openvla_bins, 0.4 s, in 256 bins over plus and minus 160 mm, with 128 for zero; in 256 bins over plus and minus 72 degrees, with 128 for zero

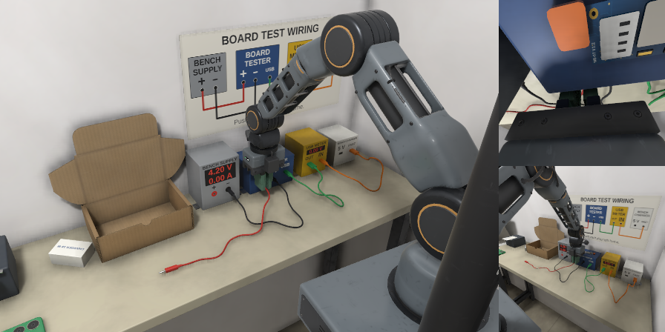R 36 44 1045, 0 85 52, 86 -26 44, 8. Base. Camera 623, 0 -86 -51

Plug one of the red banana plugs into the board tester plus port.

128 126 126 128 128 128 53 128 128 128
